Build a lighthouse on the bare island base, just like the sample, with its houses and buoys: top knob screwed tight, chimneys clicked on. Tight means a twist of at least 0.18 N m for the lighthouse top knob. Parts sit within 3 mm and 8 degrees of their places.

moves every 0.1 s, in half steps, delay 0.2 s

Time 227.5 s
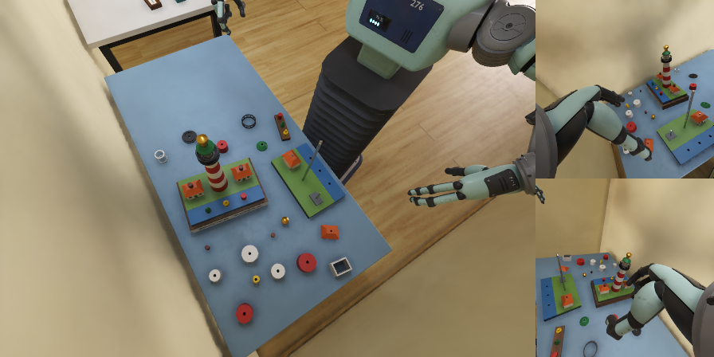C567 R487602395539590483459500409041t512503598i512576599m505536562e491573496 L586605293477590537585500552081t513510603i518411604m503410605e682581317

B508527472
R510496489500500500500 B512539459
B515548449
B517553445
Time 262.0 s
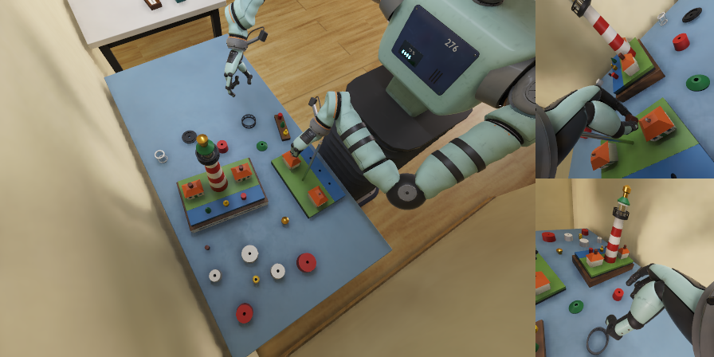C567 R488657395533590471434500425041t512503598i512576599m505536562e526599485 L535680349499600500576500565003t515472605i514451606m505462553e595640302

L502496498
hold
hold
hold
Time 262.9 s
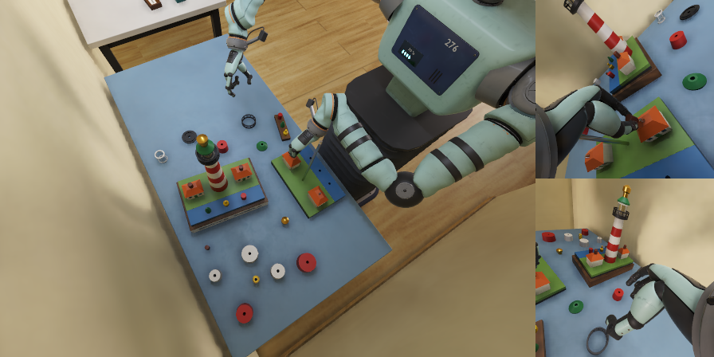C567 R488657395533590471434500425041t512503598i512576599m505536562e526599485 L533682350500600500576500565003t514472605i514451606m505462553e595640303

L502508500
L504508498
L504504500
L502500500
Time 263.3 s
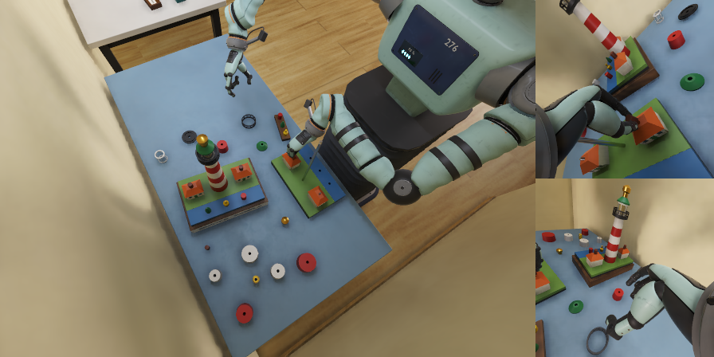C567 R488657395533590471434500425041t512503598i512576599m505536562e526599485 L533684351499600499576501565003t514472605i514452606m505462553e594640305

hold
hold
L502500500
L502506500
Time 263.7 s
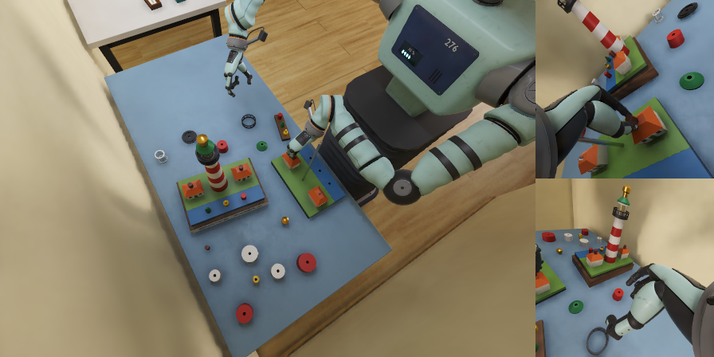C567 R487657395533590471434500425041t512503598i512576599m505536562e526599485 L533685351499600499576501565003t514472605i514452606m505462553e594640305

L502508500
L502506500
hold
L502504498
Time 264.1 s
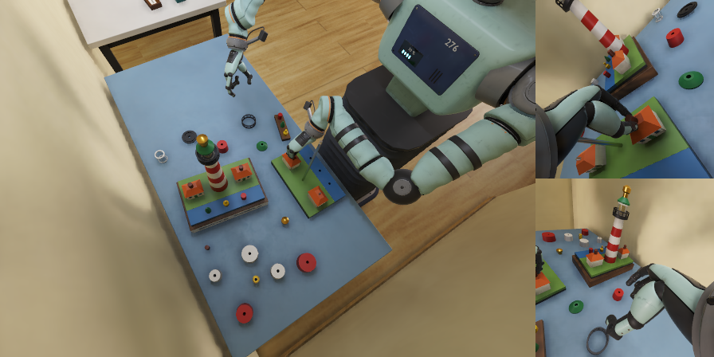C567 R488657395533590471434500425041t512503598i512576599m505536562e526599485 L533686351499600499576501565003t514472605i514452606m505462553e594641305

hold
hold
L502496498
L502490498
L502492500
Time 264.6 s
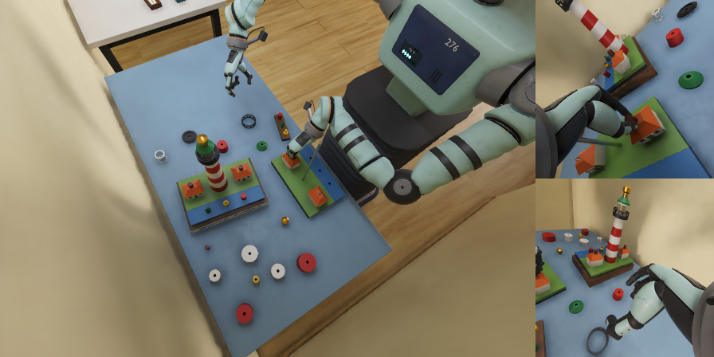C567 R488657395533590471434500425041t512503598i512576599m505536562e526599485 L533686351499600499576501565003t514472605i514452606m505462553e594641305

hold
hold
hold
hold
Lt501494498i501506498
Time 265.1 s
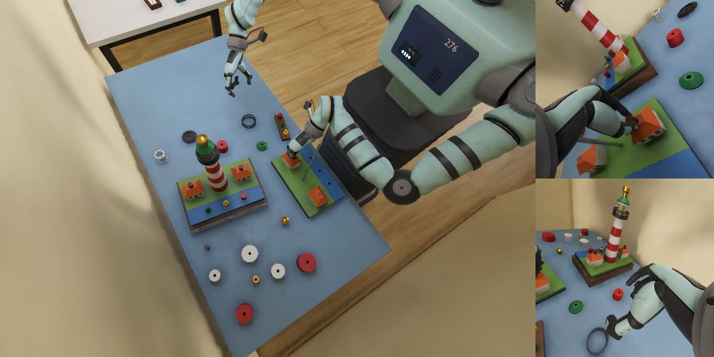C567 R487657395533590471434500425041t512503598i512576599m505536562e526599485 L533685351499600499576501565003t514473605i514452606m505462553e595641305

L502496500t501500500i500501500
Lt500501500i500499500
Lt500501500i500498500
Lt500502500i500498500
Lt500503500i500497500
L504496498t500507499i499492499m500501504
L504492498i499491499m500501503
L504476496t499504500m500501506e494490494
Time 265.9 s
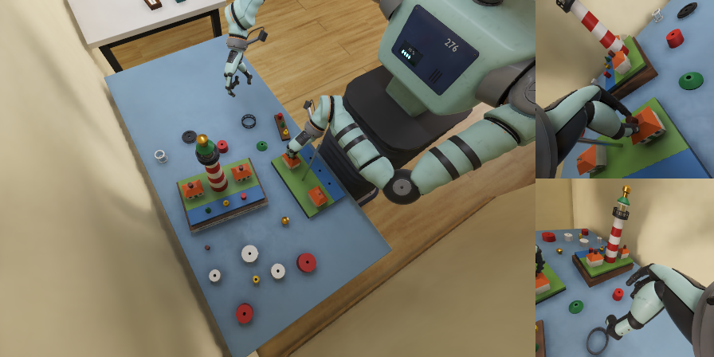C567 R487657395533590471434500425041t512503598i512576599m505536562e526599485 L532685351499600499576501565009t514477605i514448606m505462553e594641305

L502458492t499500500i499498500m500500505
L489442481502500502500t499501500i499498500m500500505
L473432473504498502500t500501500i500498500m500500502
L465434470504498502500m500500502
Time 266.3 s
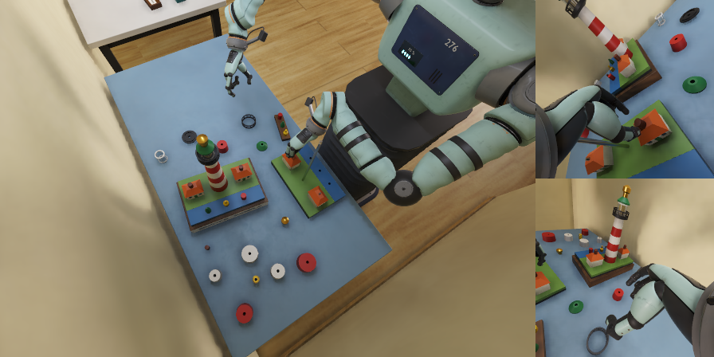C567 R488657395533590471434500425041t512503598i512576599m505536562e526599485 L532679350499600500576501565017t513481605i513441605m505463559e594639304

L465442470504498504500t500502500i500498500e483464481
L467448470504500504500i500499500m500500502
L467448472504500504500t500502500i500498500m500500501
L463442468506498506500i500499500
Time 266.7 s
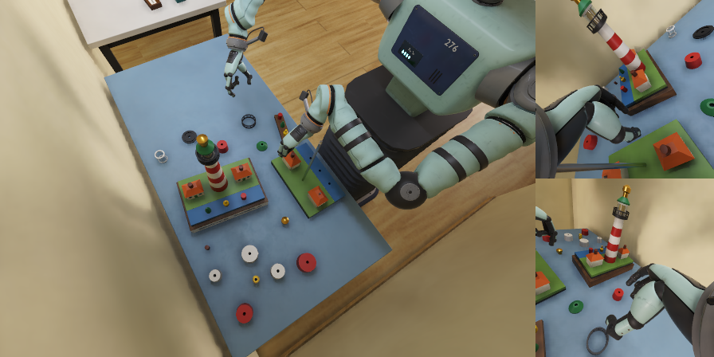C567 R487658395533590471434500425041t512503598i512576599m505536562e526599485 L524666343496600503575501566019t513483605i513438605m505463562e591633300

L460436462506498506500t500503500i500498500
L454430454506498506500i500498500
L452430444508496506500i500498500
L457438430510494508500t500504500i500496500
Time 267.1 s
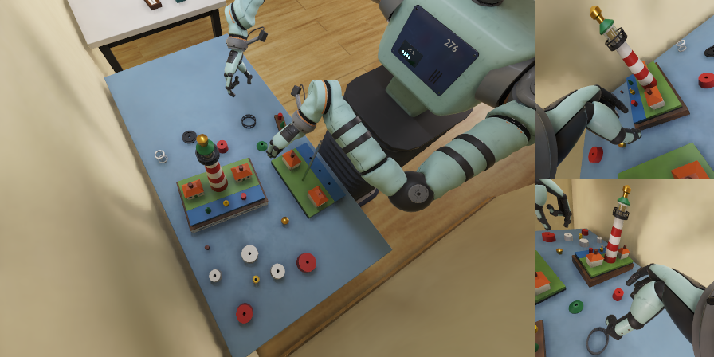C567 R488657395533590471434500425041t512503598i512576599m505536562e526599485 L515653336493600507574501567023t513485605i513436605m505463562e588625296

L468454416510492510500t500502500i500498500
L490488409508490510500t500506500i500495500
L512522408508488510500t500502500i500498500
L528546415508488508500t500506500i500494500
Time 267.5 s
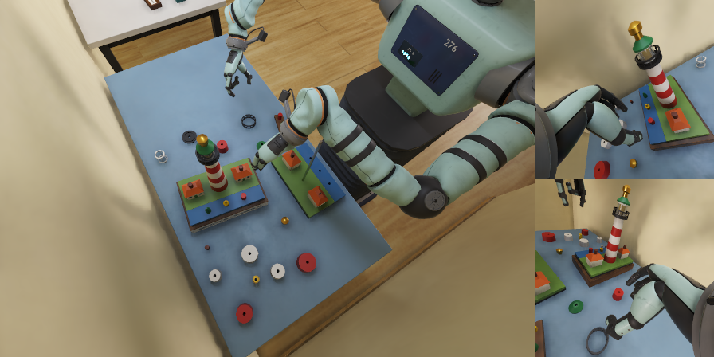C567 R487658395533590471434500425041t512503598i512576599m505536562e526599485 L506642319487598513571500571027t512488605i513433605m505463562e589618291

L539562426506490506500t500502500i500498500
L545566432504492506500t500506500i500494500e570532463
L549566434504492506500t500503500i500498500e572528465
L553564432506492506500t500506500i500495500
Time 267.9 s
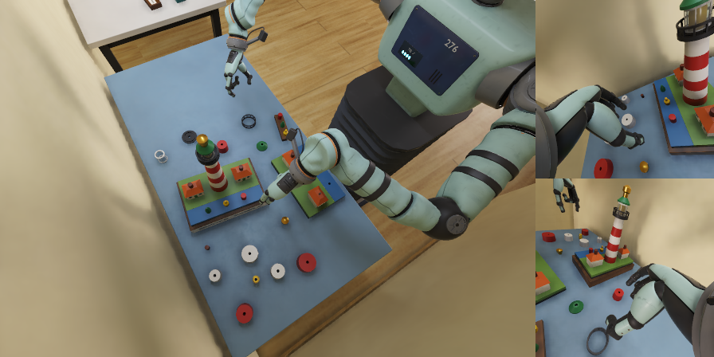C567 R488657395533590471434500425041t512503598i512576599m505536562e527599485 L513655300479596517564500577035t512493605i513428605m505463562e605626279

L555562430506492508500t500503500i500497500
L557556431506496508500t500505500i500495500
L559554431508498508500i500497500
L563550431508498510500t500504500i500496500
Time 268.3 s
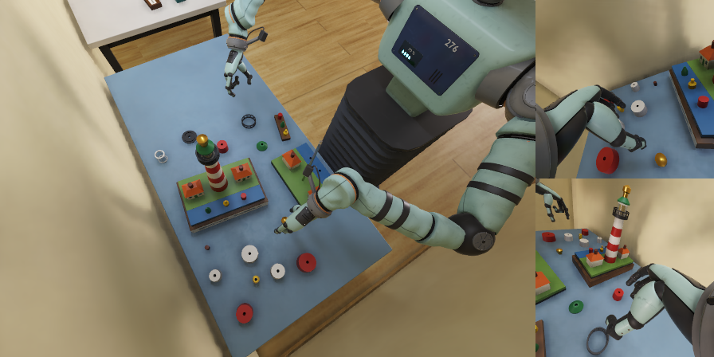C567 R488657395533590471434500425041t512503598i512576599m505536562e527599485 L523668287474594519561501580042t512498605i513423605m505463562e618631274

L567546431508498510500t500503500i500497500e583498480
L567544429509500512500t500504500i500496500e581490482
L565544431509502512500
L559546441508502510500i500498500
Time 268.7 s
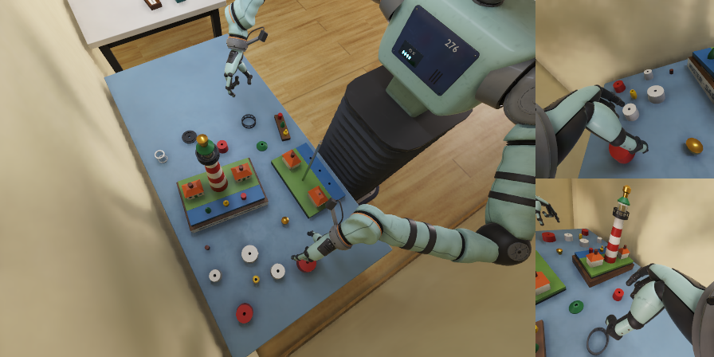C567 R488657395533590471434500425041t512503598i512576599m505536562e527599485 L537679271466591525560500580049t512503605i513418605m505463562e637632270

L548546452506500508500
L529542471504500504500t500501500
L512534491502500502500
L504518500
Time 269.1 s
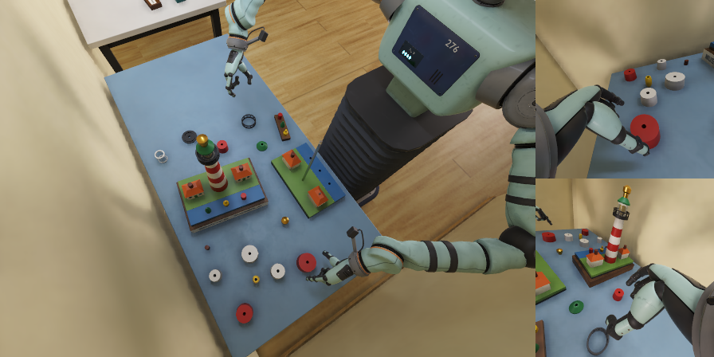C567 R488657395533590471434500425041t512503598i512576599m505536562e526599485 L548691259460587530561500580053t512505605i513416605m505463562e651632269

hold
hold
hold
hold
Lm500500501
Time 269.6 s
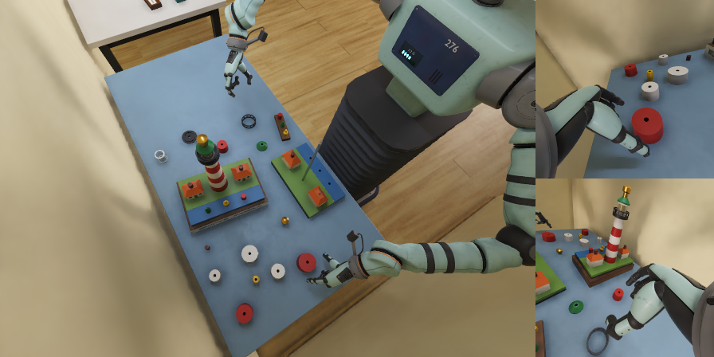C567 R488657395533590471434500425041t512503598i512576599m505536562e526599485 L549693259460587530560500580054t512506605i513416605m505463562e651633270

Lt501501500i502498500m499499510
Lt501503499i503497499m499492526
Lt500504499i504496499m498469539
Li504497499m499450531
Li502496499m499456515
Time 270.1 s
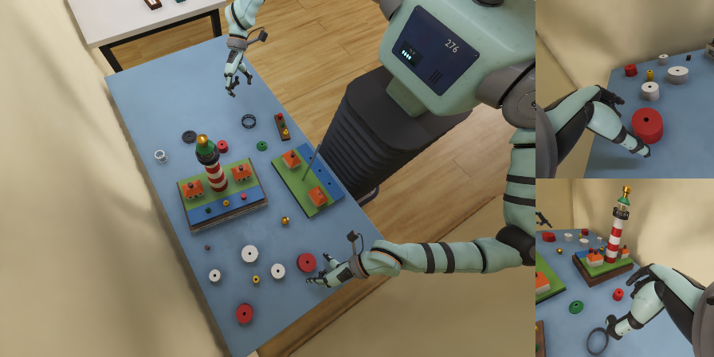C567 R488657395533590471434500425041t512503598i512576599m505536562e526599485 L549693259460587530560500580057t513508604i515415605m504461581e651633270

Lm500478502
Lm500491499
Lm500496500
L498502504t500496501i500505501m500504500
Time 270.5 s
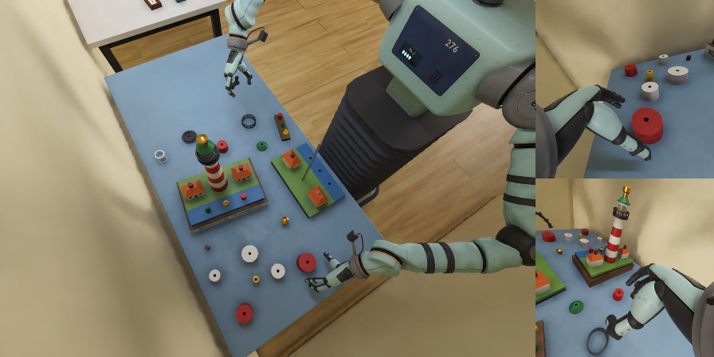C567 R488657395533590471434500425041t512503598i512576599m505536562e526599485 L549693259460587530560500580081t512510603i518412604m503414605e651633270

L490514510i500505501m500505500
L483522513t500493501i500505501m500505500
L481526515t500497501i500501500m500501500
L481526517t500491501i500506501m500502500
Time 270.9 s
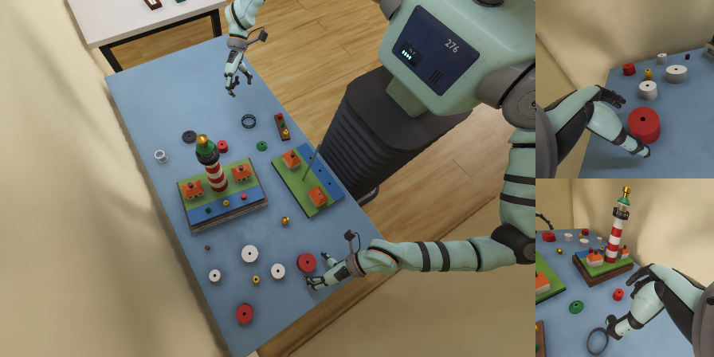C567 R488657395533590471434500425041t512503598i512576599m505536562e526599485 L547696260460587530560500580078t512506604i517416605m503416605e650635270

L485520513t500499500i500502500m500502500
L494512508t500495499i500506500m500508500
L500504504t500493499i500509499m500512500
L500500502t500496500i500501500m500501500
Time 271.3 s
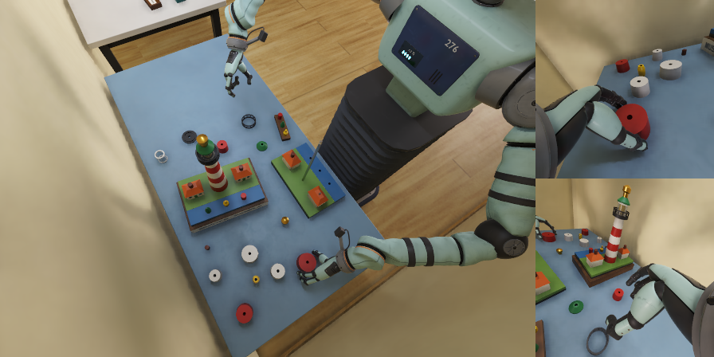C567 R488657395533590471434500425041t512503598i512576599m505536562e526599485 L543701263460587530561500580069t512500605i517420606m503418605e645640274

Lt501490500i500506500m500504500
L502498500t500499500i500502500
Lt500498500m500505500
Lt500504500i500498500m500505500
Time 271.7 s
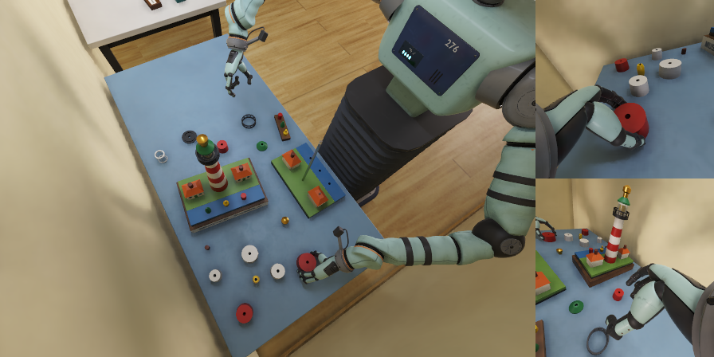C567 R488657395533590471434500425041t512503598i512576599m505536562e526599485 L543702263460587530560500580054t513493605i517427606m503426605e645640274

Lt500501500i501500500m500501500
Lt500489499i500507499m500503499
Lt501476497i500515499m500506499
Lt502471494i499518497m500509498
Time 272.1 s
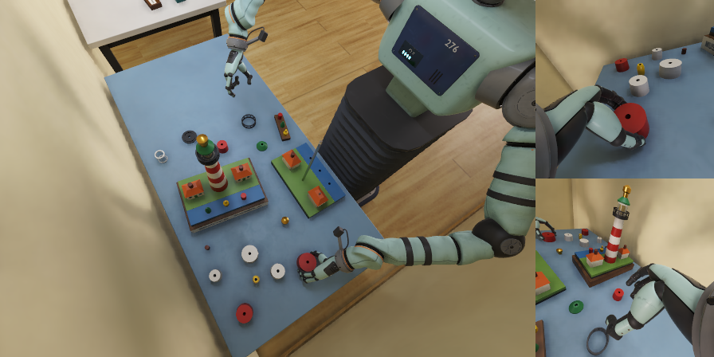C567 R488657395533590471434500425041t512503598i512576599m505536562e526599485 L543702263460587530560500580054t513494605i518427606m503429605e645640274

Li499517498m500510498
L502494500t502471494i500520497m500513498
L502476500i500520497
L502452502t502471493
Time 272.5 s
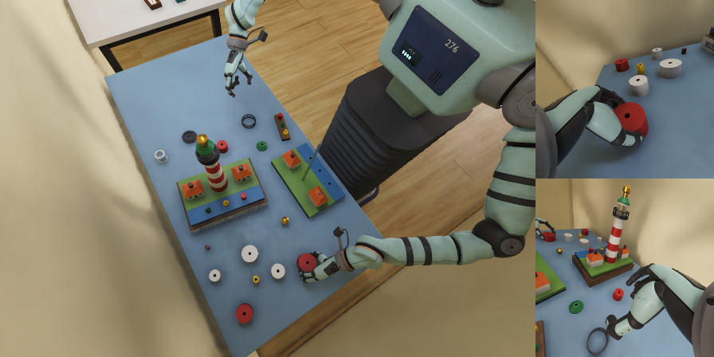C567 R488657395533590471434500425041t512503598i512576599m505536562e526599485 L543702263460587530560500580048t513490605i517430605m503429605e645640274

L502426510500504500500
L503406522500510500500e510446466
L502404542500518500500
L501408558502526500500
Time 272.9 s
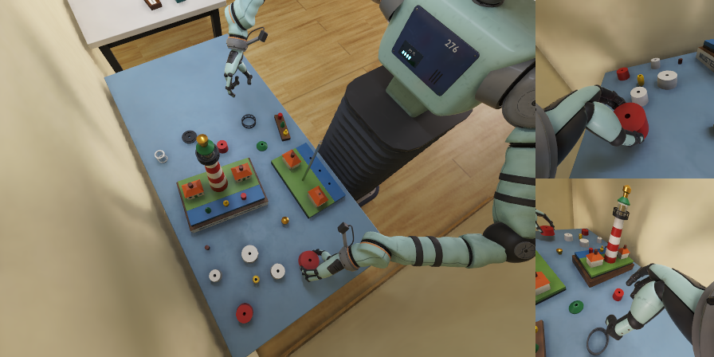C567 R488657395533590471434500425041t512503598i512576599m505536562e526599485 L543690265461587531562500578047t513490605i518431605m503430605e647636271

L503412568502530500500
L503416572500532500500
L503416572500532498500
L503414572502532498500
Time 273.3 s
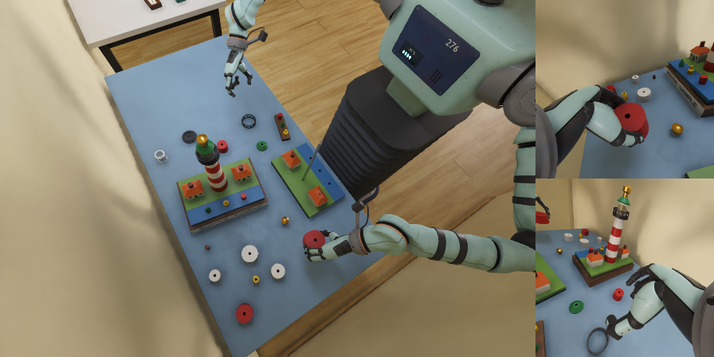C567 R488657395533590471434500425041t512503598i512576599m505536562e527599485 L543671278467587537576501565047t513490605i518431605m503430605e649624265

L501416572502532500500
L501416574502532500500
L503414574500532500500
L503414574500532500500
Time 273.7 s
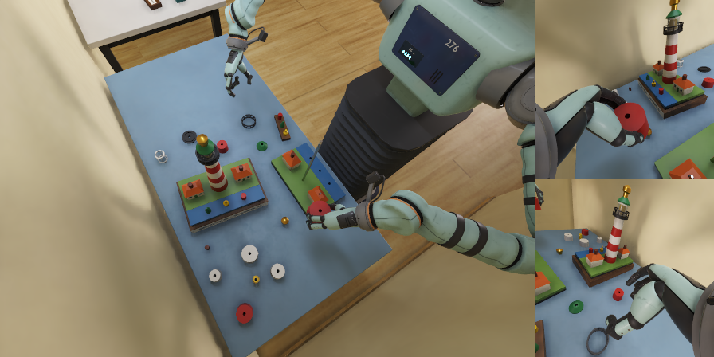C567 R488657395533590471434500425041t512503598i512576599m505536562e526599485 L543653294477587544589500546047t513490605i518431605m503430605e646614261

L501414572502532500500
L501416572502530500500
L503428572500528500500
L503446568500526500500
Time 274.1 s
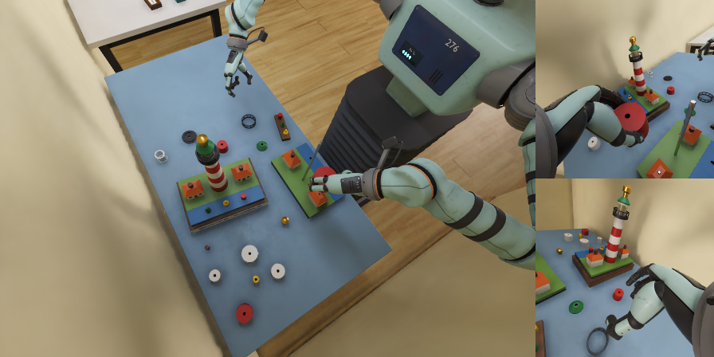C567 R488657395533590471434500425041t512503598i512576599m505536562e526599485 L544635310488587548597500524047t513490605i518431605m503430605e639605260

L502478550502518500500
L501504532502508500500
L501510516
hold
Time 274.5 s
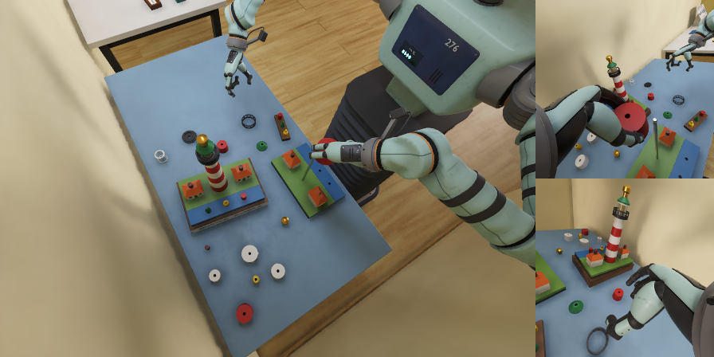C567 R487658395533590471434500425041t512503598i512576599m505536562e526599485 L544627323496587549600500509047t513490605i518431605m503430605e630601260

hold
hold
hold
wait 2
L501498514
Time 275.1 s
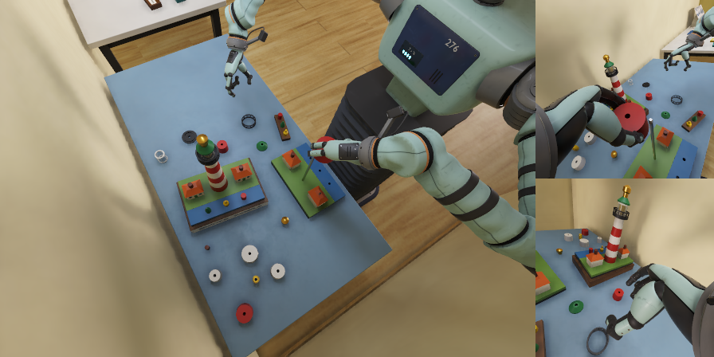C567 R488657395533590471434500425041t512503598i512576599m505536562e527599485 L544628324496587549600500508047t513490605i518431605m503430605e628602261

L501498528
L502500536
L502500536500500502500
L501500528
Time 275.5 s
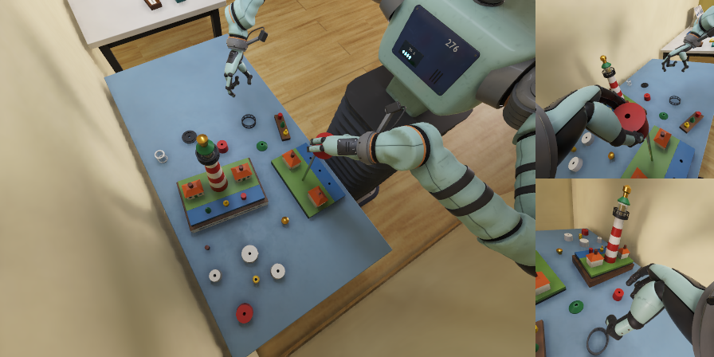C567 R488657395533590471434500425041t512503598i512576599m505536562e527599485 L544629329496587549600500508047t513490605i518431605m503430605e625603262

L501500516
L504502508
L504504502
L502506500
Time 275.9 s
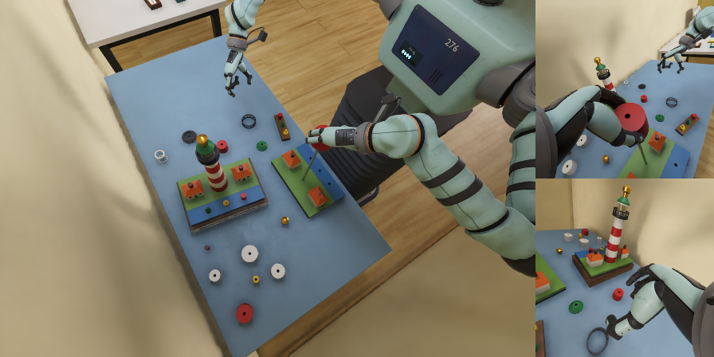C567 R488657395533590471434500425041t512503598i512576599m505536562e527599485 L543630334495587549600501508047t513490605i518431605m503430605e622604263

L502508498
hold
hold
L504498500
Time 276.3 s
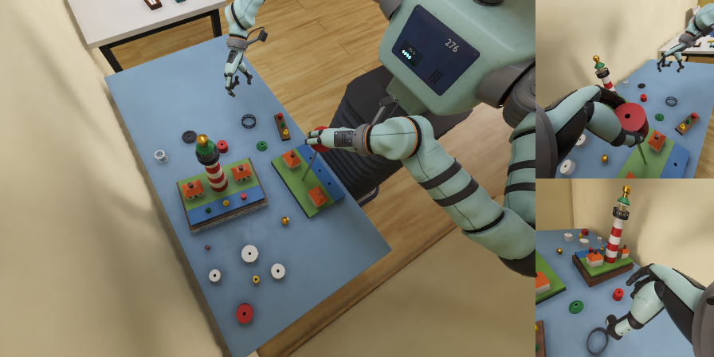C567 R488657395533590471434500425041t512503598i512576599m505536562e527599485 L543632334495587549600500508047t513490605i518431605m503430605e622605263

hold
L502498500
L502506500
L504516500
L504522500
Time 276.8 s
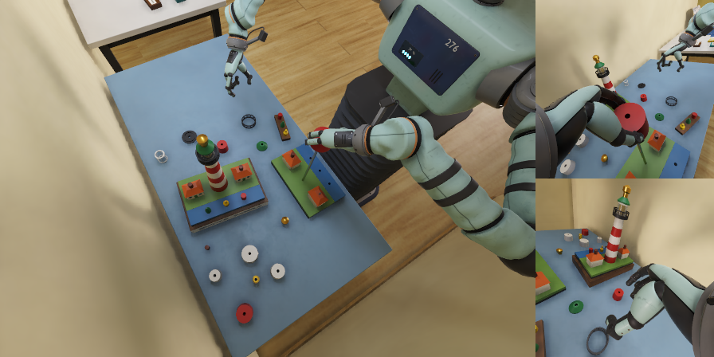C567 R488657395533590471434500425041t512503598i512576599m505536562e527599485 L543632334495587549600501508047t513490605i518431605m503430605e622606263

L502530500t501471493m501512497
L502548500
L504566500
L504574500
